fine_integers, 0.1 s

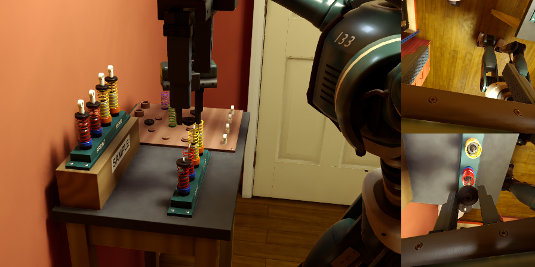R 406 -22 166, 0 -1 -100, -93 -38 0, 29. L 316 366 388, 0 0 -100, 0 -100 0, 110. Base. Camera 218 835 547, 17 -89 -43, -98 -19 1
40604,-2150,16604,25995,-17488,80,2875,31634,36598,38791,-31408,-23,-9,11000,0,0,0

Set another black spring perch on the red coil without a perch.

40400,-1422,16004,26036,-17512,59,2394,31623,36556,38821,-31411,-21,-11,11000,-14,-4,0
